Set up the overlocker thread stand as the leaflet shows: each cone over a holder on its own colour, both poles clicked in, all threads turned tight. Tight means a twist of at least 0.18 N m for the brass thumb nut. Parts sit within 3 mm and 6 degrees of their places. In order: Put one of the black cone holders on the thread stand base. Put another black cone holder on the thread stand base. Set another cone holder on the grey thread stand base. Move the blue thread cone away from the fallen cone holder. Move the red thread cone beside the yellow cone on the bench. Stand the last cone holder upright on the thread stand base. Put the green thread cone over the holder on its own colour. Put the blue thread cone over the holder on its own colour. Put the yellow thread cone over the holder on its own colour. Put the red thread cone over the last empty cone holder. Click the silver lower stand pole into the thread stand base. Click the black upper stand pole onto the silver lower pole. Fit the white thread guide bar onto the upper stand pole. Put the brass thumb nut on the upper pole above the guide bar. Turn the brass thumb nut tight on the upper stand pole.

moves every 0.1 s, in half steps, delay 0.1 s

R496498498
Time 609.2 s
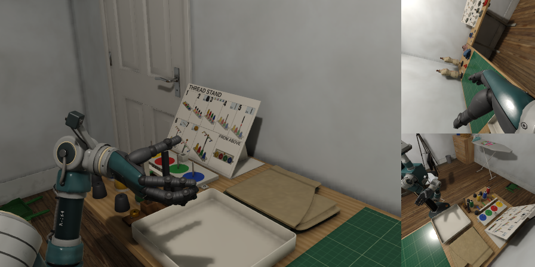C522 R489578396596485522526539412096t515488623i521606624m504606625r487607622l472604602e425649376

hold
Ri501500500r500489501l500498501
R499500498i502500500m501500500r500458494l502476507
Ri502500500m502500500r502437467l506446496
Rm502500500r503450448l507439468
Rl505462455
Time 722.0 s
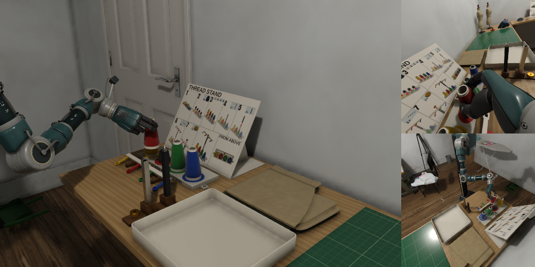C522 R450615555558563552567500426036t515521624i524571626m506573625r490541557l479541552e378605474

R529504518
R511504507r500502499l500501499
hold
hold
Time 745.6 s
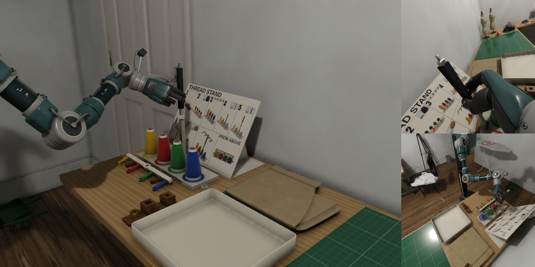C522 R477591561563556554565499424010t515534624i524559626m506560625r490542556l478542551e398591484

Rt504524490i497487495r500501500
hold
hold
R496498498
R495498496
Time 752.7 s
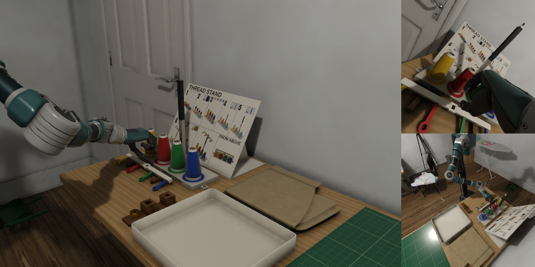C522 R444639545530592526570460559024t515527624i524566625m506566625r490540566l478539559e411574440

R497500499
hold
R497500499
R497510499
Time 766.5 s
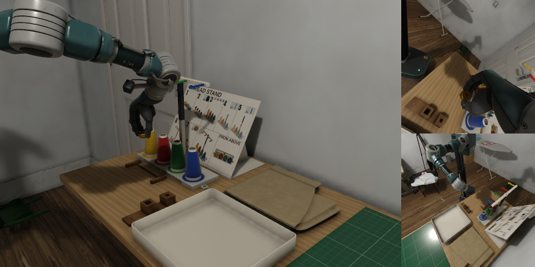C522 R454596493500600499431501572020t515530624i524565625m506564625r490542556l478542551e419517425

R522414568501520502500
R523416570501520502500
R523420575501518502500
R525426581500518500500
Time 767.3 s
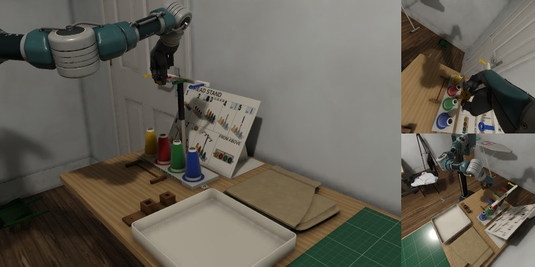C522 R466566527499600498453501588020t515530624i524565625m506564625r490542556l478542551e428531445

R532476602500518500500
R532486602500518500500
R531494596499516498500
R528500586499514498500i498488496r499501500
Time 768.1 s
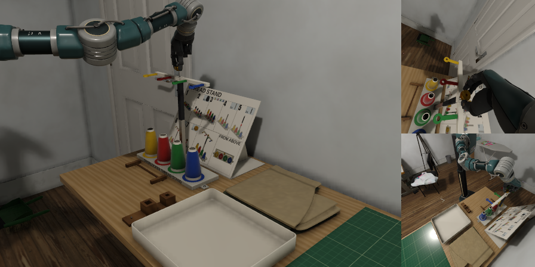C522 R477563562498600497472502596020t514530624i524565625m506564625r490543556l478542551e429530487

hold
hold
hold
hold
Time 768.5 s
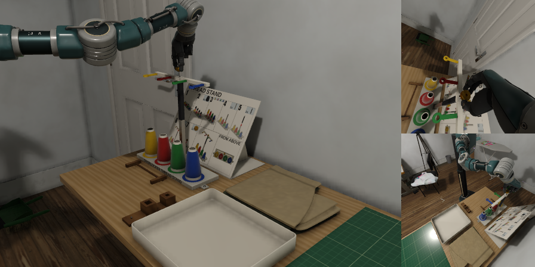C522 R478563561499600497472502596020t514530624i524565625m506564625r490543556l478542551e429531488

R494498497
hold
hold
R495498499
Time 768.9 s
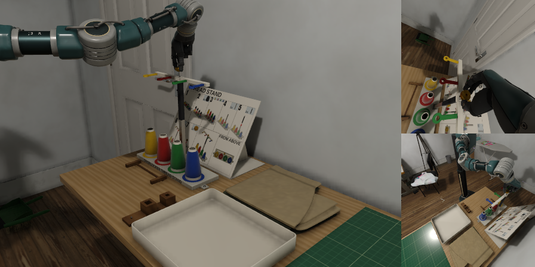C522 R478563562499600497472502596020t514530624i524565625m506564625r490543556l478542551e429531487

Rt503520493
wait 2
R495502499
R495510499
R495518499
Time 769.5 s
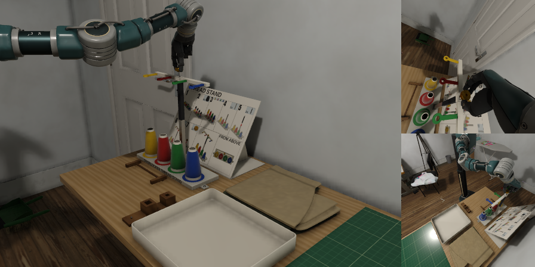C522 R478564562499600497472502596020t515529624i524565625m506564625r490543556l478542551e429531487

R495518499
R495512499
R495502499500520500500
R495498499500554500500
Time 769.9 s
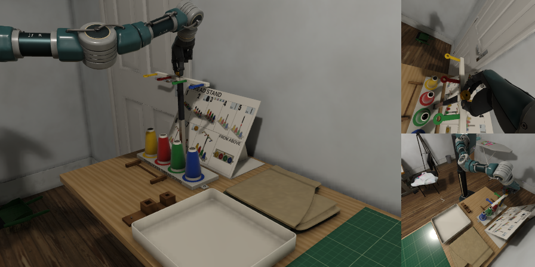C522 R478568562499600497473502596020t514529624i524564625m506564625r490543556l478542551e429533487

R494494497502578499500e509514418
R494494497502588499500
R493494500502592499500
R494494501502594499500
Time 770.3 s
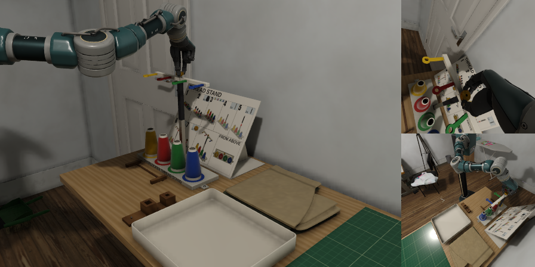C522 R477568561499600497529503596020t514529624i524564625m506564625r490543556l478542551e431535472

R493492500500596500500t505521493
R493494500501600502500
R494494501500608500500
R494494501500614500500
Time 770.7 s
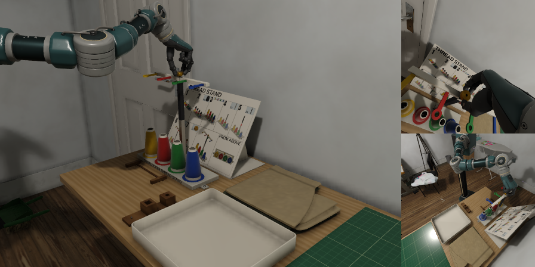C522 R477568561498600498585503553020t514529624i524564625m506564625r490543556l478542551e431535470

R494496501500616500500
R493496500498602501500
R493494500497560499500
R495494499
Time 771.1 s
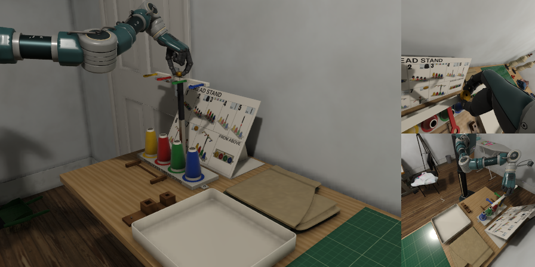C522 R477568562499600498598501481020t515530624i524565625m506564625r490543556l478542551e428536487

hold
hold
hold
R495498499502500499500t502513497i498492498m500494498
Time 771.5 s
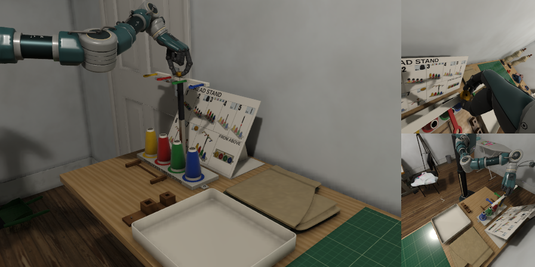C522 R477568562499600498597500478020t515529624i524565625m506564625r490543556l478542551e428536490

R495498496503492498500t501503499i500498499m500498499
R497498495503454498500t500499500i500501500m500501500e511498445
R498498497501412497500t500499500i500501500m500501500
R498498497499390498500t500498500i500501500m500502500
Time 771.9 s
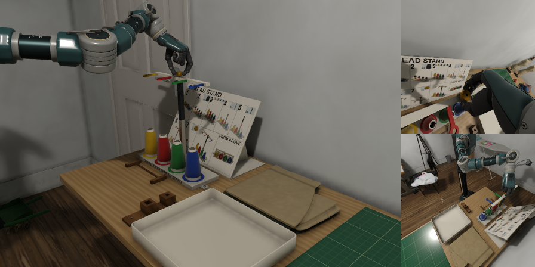C522 R477568561500600499600500500023t515528624i524567625m505565625r490543556l478542551e429536485

R497498499499388498500t500498500i500502500m500503500
R497498499499394498500
R497498499501398497500m500501500
R499498498501402497500
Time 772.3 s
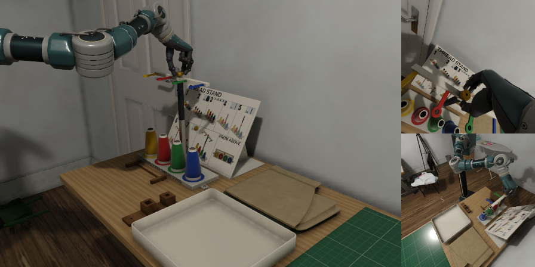C522 R477568561500600499570501571028t515526624i524569625m505568625r490543556l478542551e431536469

R499500498501406497500i500499500
R499500498499406498500t500504500i499495500m501495500r501497510l501498509
R497502499499406498500
R496500500499410498500i500499500m501495500
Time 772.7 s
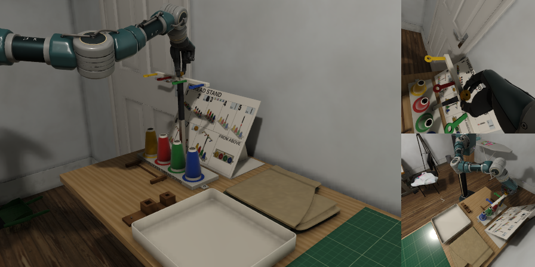C522 R478568561500600499507501600024t515528624i524567626m506566626r490540561l478540555e431536472

R492500498499440498500t500501499i500498499m500499499
R492500498499480498500t500507498i499495498m500497498r500501499l500500499
R496498493500532500500t500511497i499494498m500496498r500500497l500500497e506502464
R497496495500570500500t500509498i499496499m500497499l501500497
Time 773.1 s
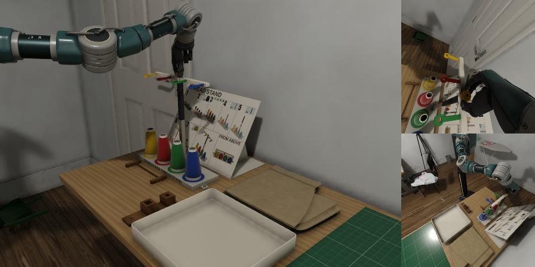C522 R477568562500600499476501597022t515527624i524565625m506564625r491540565l479539559e429535484

R495494496503590501500t502510498m500496499r500500497
R495494499503596501500t503510498i499495499m499494498r500500497l501501498
R496494500503596501500t503511497i499493498m499493497l500500498
R496494500503596501500t503512497i499492498m499492497r499500497l500500498
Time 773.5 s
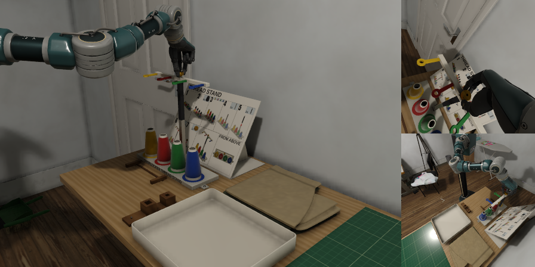C522 R477569561500600499539501592022t515529624i524566625m506566626r491540561l479540556e431535469

R496494500503598501500m500492497l500500498e499508517
R496496500503604501500r500501497l500501498
R496496500501610502500l500501498
R496496500501614502500
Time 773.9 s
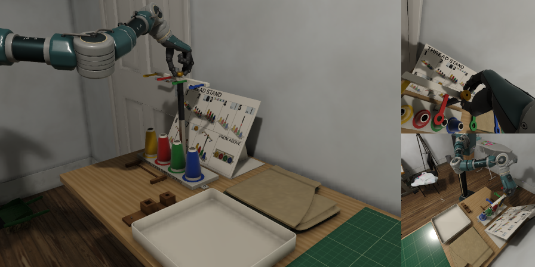C522 R477569561500600500591500541021t515529624i524566625m506565625r490540558l479541553e431536471

R495496499501612502500t501511497i499494498m500494498e486492599
R495496499500576500500t500505499i500498499m500498499
R496496498t500499500i500501500m500501500r500500501l500500501
R497496495500468500500i500501500m500501500
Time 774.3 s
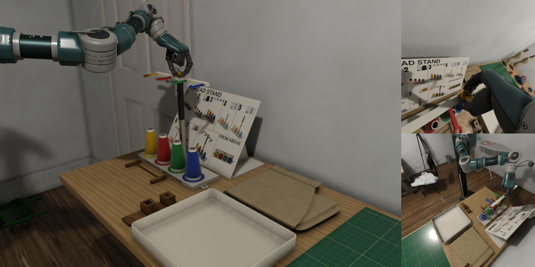C522 R477568562500600500598500478022t515529624i524566625m506566625r491541557l479541552e428536487

R497496495499418498500t501498500i500502500m500501500
R498496497498392497500t500498500i500502500m500502500
R497498499498386497500
R497498502499390498500
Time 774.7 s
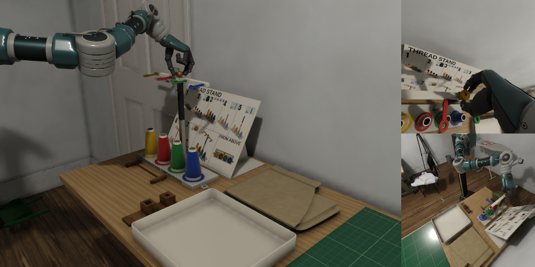C522 R477568561500600499594500535027t515526624i524569625m506568625r491541558l478541553e430536476

R497496502501396497500
R498498501501402497500
R499498498501404497500i500499500e501496509
R497500499499404498500t500503500i499497500m500496500r499499508l501498507
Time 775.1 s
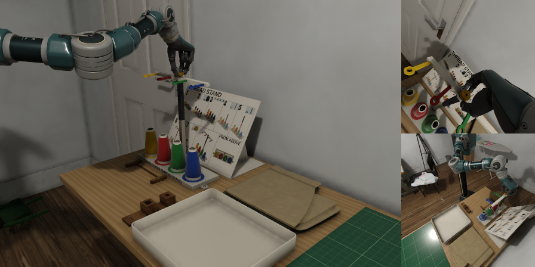C522 R477568561500600499544501590028t515526624i524569625m506568625r491541558l478541553e431536468

R497498499499406498500t500504500i499495500m500495500
R496502500499406498500t500504500i500495500m500495500r500500506
R493500500501432497500t500501500i500501500m500500499
Rt500504499i500498499m500498499l500500499
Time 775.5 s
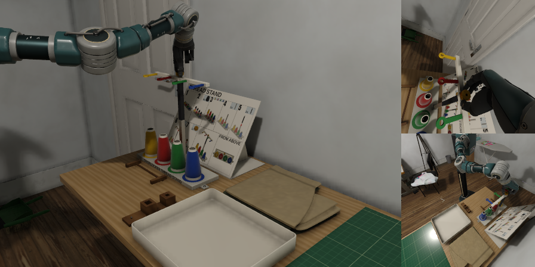C522 R478568562500600500479500598023t515528624i524566626m506565626r490540566l479539560e430535480

R496498493500522500500t501511497i499496498m500496498r500500497l500500498
R497498495501566502500t501515496i499493498m500493498l501500497
R498496497501588502500r500500497
R495494499503594501500r500500497l501500497
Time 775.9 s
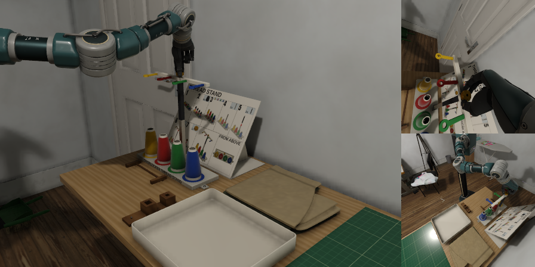C522 R477568561500600499503501600021t515530624i524566625m506565625r490540564l479539557e430536476

R496494500503596501500t502512497m500491497r500500497
R496494500503598501500r500500497l500500498
R496496500501600502500r500500497l500500498
R496496500502606503500
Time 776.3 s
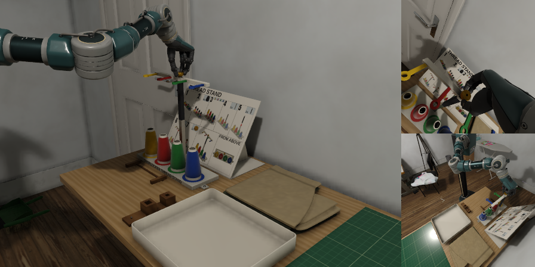C522 R477569561500600499567501574021t515530624i524566625m507565626r491540560l479539555e431536467

R496496500504610502500m499492497r500501497l500501498
R495496499501612502500
R495498499501612502500t502511497m499493498e486496599
R495498499500582500500t500505499i500497500m500497499r500500501
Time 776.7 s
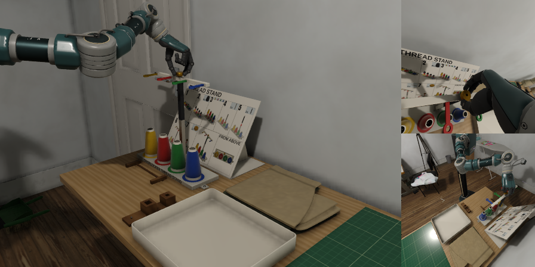C522 R477568561500600500600500504021t515529624i524566625m506565625r491541557l479540552e430537479

Rt499500500i500501500m501500500r500499501l500499501
R497496495498474501500t500499500m501501500
R498496497498422501500t500498500i500502500m500502500
R498496497499394498500t500498500i500502500m500502500
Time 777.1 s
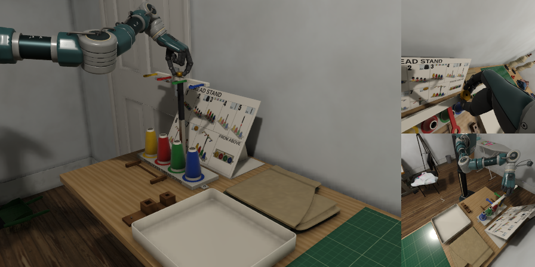C522 R477568561500600499600500494024t515528624i524567625m507566626r491540558l479539553e429536486

R496498498501388497500t500498500
R496498500501390497500
R497498502501396497500
R498498501501400497500
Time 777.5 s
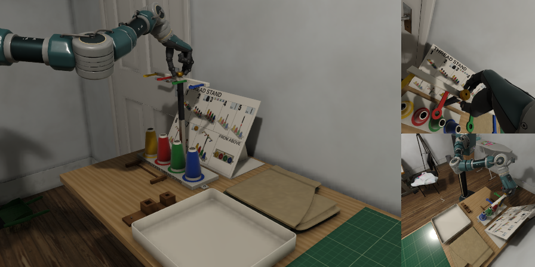C522 R477568561500600499574501567028t515526624i524569625m507568626r491540558l479539553e431537470

R499498498499404498500e501494509
R497498499499404498500t500503500i500497500m500496499r499501508l500500506
R497498499501406497500t500505500i500495500m500494499
R496502500499406498500t500505500m500497500l500500505
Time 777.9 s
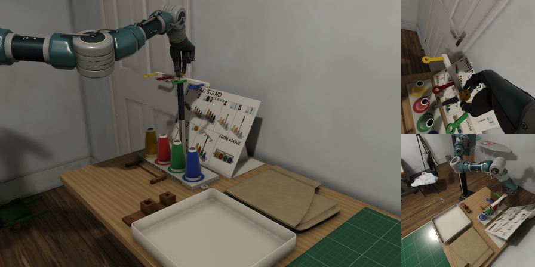C522 R477568561500600499512501599026t515527624i524568625m507567626r490540563l479539556e431536471

R495502499499430498500t500502500i499500500m500501500r500500502
R492500498500466500500t500505499i499497499m500498499r500500499
R495498496502516499500t501511497i499495499m499494498r500500497l501501498
R496496498502562499500t501512496i499494498m499493497
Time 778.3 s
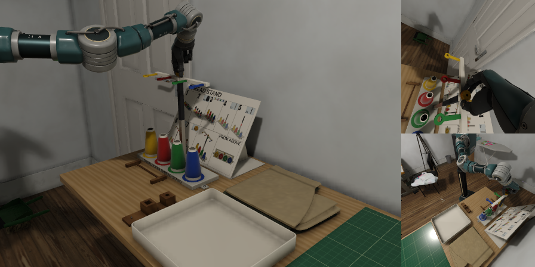C522 R477568562499600500474500597023t515528625i524566625m507566626r490540565l478539559e429534484

R497494495502586499500t502510497i499496499m500494498r500500497l501501497
R495494499503594501500r500500497
R496494500504594502500t502510497i499494498m500493497l500500498
R496494500504596502500t501512497r500500497l500500498
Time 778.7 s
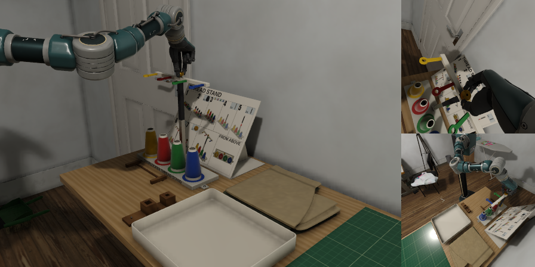C522 R477569561500600499535501594021t515530624i523566625m507566626r490540562l479540556e431537470

R496494500501600502500t501513496m499492497l500500498
R496494500501606502500r500501497l500501498
R496494500502612503500r500501497l500501498
R495494499504614502500l500501498
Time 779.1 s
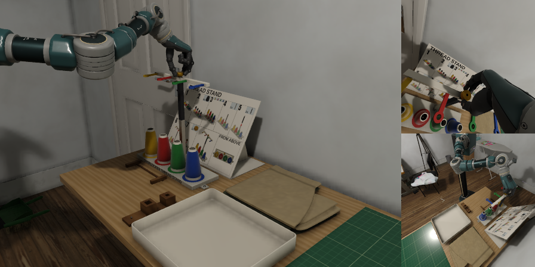C522 R477569561500600499589501545021t515530624i523566625m506565625r490541559l478541553e431537471

R496496498501614502500
R496496498498586501500r500501499l500501498e484494584
R495496499498542501500
Rt501509498i500496499m500495498r500501499
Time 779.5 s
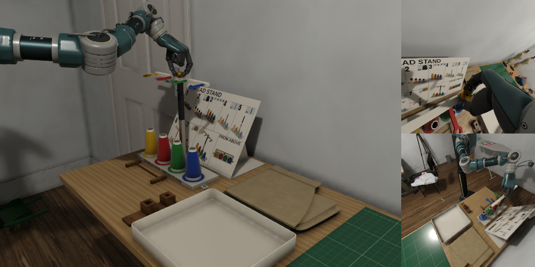C522 R477569562500600500598500478021t515530624i523566625m506565625r490542557l478542551e428537488

Rr500501499
Rt501508498
Rt500504499i499498500m500498499
R496496498500498500500t499500500i499500500m500501500r500499501
R496496498499470498500t500499500i500501500m500501500
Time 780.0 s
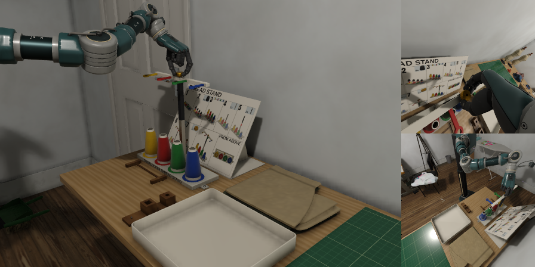C522 R477568562500600500597500477022t515529624i524566625m506565625r490543556l478542550e428537489

R496496498499426498500t500499500i500502500m500502500
R497496495499396498500t500498500
R497496495501386497500
R497498499501390497500t500499500e505492434
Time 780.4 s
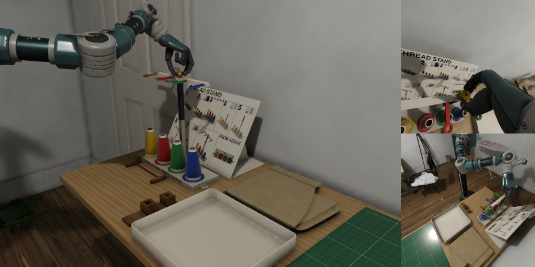C522 R477568561500600499598501522026t515527624i524568625m506567625r490542557l478542551e430537477

R497498502501396497500
R497498502501400497500i500499499
R497500499501404497500
R499500498499406498500t500502500i500498500m500498500r500498510l501497509
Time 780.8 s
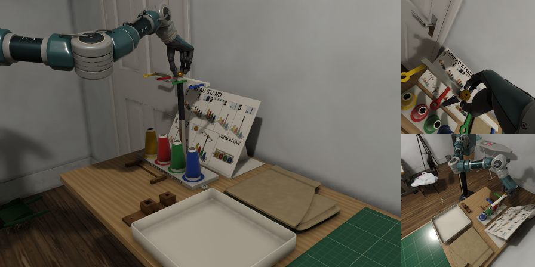C522 R477568561500600499554501584027t515526624i524569625m506568625r490542557l478542551e431536468

R497500499499406498500t500505500i500497501m500495500
R496500500499406498500
R493500500499426498500t500500499i499500500m501500500
R492500498499462498500t500505499i500497499m500499499r500501499
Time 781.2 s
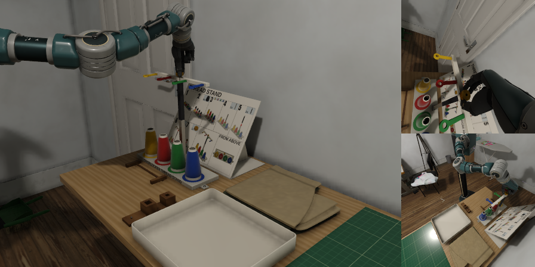C522 R478568561500600499489501599023t515529625i524568626m506565626r490540566l479539559e430536479

R495498496499510498500t501511497i500495498m500496498r500500497l500500498
R497496495500558500500t502515496i500494498m500494497l501500497
R497496495503586501500m500493498r500500497e508512419
R495494496503594501500t502512497r500500497l501501497
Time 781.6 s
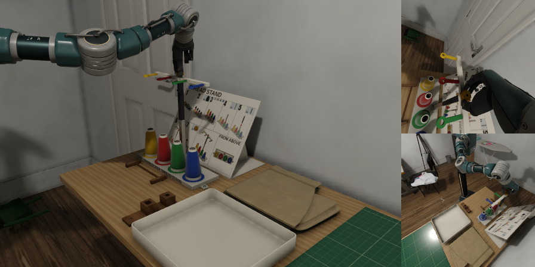C522 R477568561500600499491501600021t515529624i524566625m506566625r490540564l479539558e430537478

R495494499503594501500t502513497i499494499r500500497
R494494501503596501500t502512497m500491497r500500497l500500498
R496494500503600501500r500500497l500500498
R496496500504604502500l500500498
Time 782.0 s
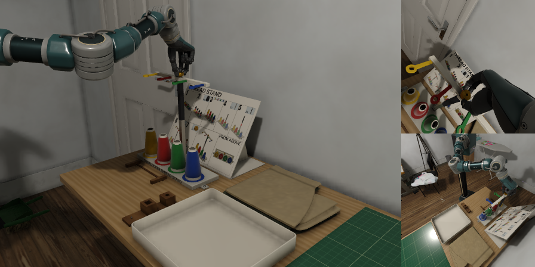C522 R477569561500600499557501582021t515531624i524566625m506566626r491540561l479540555e431536467

R496496500502610503500r499501498l500501498
R496496500502614503500
R496498500501614502500
R495498499500590500500t501507498i499497499m500496498
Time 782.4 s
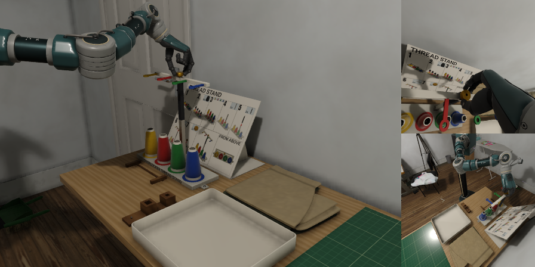C522 R477568561500600500598500518021t516530624i524566625m507566626r490541558l479540552e430538478

R496496498498544501500t500501500i500501500m500501500r501499500l500499500
R498496497498486501500t500499500
R497496495499432498500t500499500i500502500m500501500e514496441
R497496495499400498500t500498500i500502500m500502500
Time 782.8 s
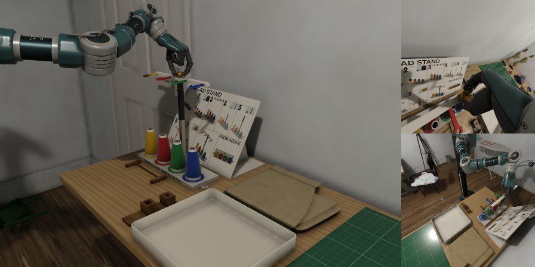C522 R477568562500600500599500484024t516529625i524567625m507567626r491540558l478540552e428538487

R496498498499388498500i500502500m500503500
R496498500499388498500m500502500
R497498502501394497500i500501500
R498498501501400497500
